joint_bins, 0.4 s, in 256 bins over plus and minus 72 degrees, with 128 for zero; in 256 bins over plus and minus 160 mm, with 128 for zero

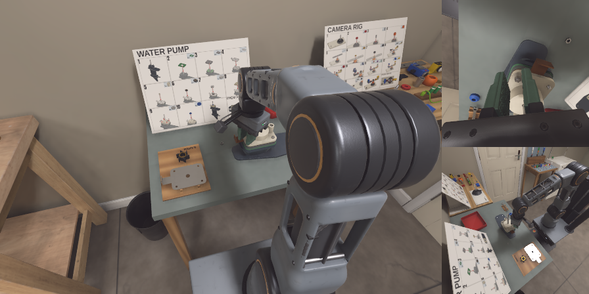R joints 6 4 113 0 62 53, 433 -42 125, 0 0 -100, 86 51 0, 20. Torso joints 424. Base. Head -14 49. Camera 16 147 590, 64 -16 -75, -25 -97 0

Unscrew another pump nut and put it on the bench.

129 133 131 128 121 127 54 128 128 128 128 128 128
